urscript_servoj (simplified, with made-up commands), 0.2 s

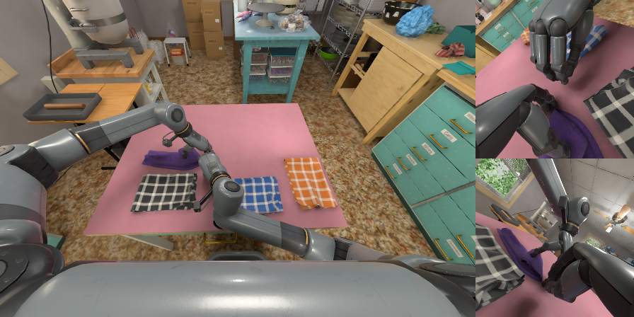R joints 12 18 -67 111 -38 -55 62, 451 121 183, 48 22 -85, 76 38 53, 6, tips 17 35 123, 25 58 125, 6 58 125, -14 59 121. L joints 53 60 -65 84 -85 66 123, 522 178 146, -4 32 -95, -7 95 32, 75, tips 16 -1 124, 28 -92 125, 6 -92 125, -17 -92 121. Torso joints 635. Base. Head 0 54. Camera 122 0 696, 58 0 -81, 0 -100 0
right: servoj([0.2177, 0.3141, -1.1625, 1.9403, -0.6663, -0.9637, 1.0745])
right: rq_move(238)
right: set_thumb([0.017, 0.035, 0.123])
right: set_index([0.025, 0.058, 0.125])
right: set_middle([0.006, 0.058, 0.125])
right: set_ring([-0.014, 0.059, 0.121])
left: servoj([0.9289, 1.0524, -1.1258, 1.4719, -1.4884, 1.1487, 2.1514])
left: rq_move(57)
left: set_thumb([0.016, -0.001, 0.124])
left: set_index([0.028, -0.092, 0.125])
left: set_middle([0.006, -0.092, 0.125])
left: set_ring([-0.017, -0.092, 0.121])
set_torso([0.635])
set_base([0.000, 0.000, 0.0000])
set_head([-0.0008, 0.9485])

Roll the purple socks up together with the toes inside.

right: servoj([0.2182, 0.3132, -1.1630, 1.9404, -0.6665, -0.9649, 1.0739])
right: set_index([0.024, 0.058, 0.125])
left: servoj([0.9000, 1.0685, -1.1068, 1.4694, -1.4525, 1.1321, 2.1084])
left: rq_move(98)
left: set_thumb([0.017, -0.015, 0.124])
left: set_index([0.027, -0.084, 0.126])
left: set_middle([0.006, -0.088, 0.124])
left: set_ring([-0.016, -0.086, 0.121])
set_base([0.000, 0.000, 0.0001])
set_head([-0.0009, 0.9456])
